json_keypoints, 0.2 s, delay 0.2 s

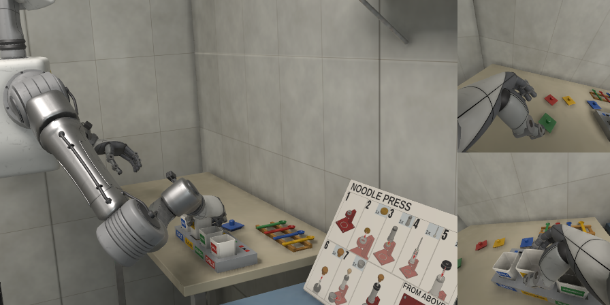R 495 -83 82, 0 73 -68, 100 0 0, 48, tips 13 16 134, 25 81 135, 7 81 136, -11 81 131. L 406 365 160, 28 -65 -70, -92 -40 0, 63, tips 12 -11 134, 24 -91 136, 7 -90 135, -11 -91 131. Base. Camera -57 -1558 612, 39 89 -21, 91 -41 -6
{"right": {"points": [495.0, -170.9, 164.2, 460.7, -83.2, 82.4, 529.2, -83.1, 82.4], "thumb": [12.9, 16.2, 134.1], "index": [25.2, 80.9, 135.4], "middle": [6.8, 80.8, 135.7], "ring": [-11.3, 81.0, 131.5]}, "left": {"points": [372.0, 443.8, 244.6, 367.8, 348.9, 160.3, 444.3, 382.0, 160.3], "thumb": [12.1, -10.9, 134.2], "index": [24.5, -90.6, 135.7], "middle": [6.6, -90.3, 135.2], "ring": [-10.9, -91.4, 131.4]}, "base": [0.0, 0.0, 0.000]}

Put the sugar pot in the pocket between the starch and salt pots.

{"right": {"points": [495.4, -171.4, 155.2, 468.6, -83.7, 73.3, 522.1, -83.6, 73.4], "thumb": [12.9, 32.1, 131.9], "index": [24.3, 74.0, 134.3], "middle": [6.7, 75.9, 134.7], "ring": [-11.3, 79.6, 131.2]}, "left": {"points": [371.7, 443.8, 244.7, 367.6, 348.8, 160.4, 444.0, 381.9, 160.5], "thumb": [11.9, -11.1, 134.2], "index": [24.4, -90.5, 135.7], "middle": [6.6, -90.1, 135.2], "ring": [-10.9, -91.2, 131.5]}, "base": [-0.1, 0.1, 0.000]}
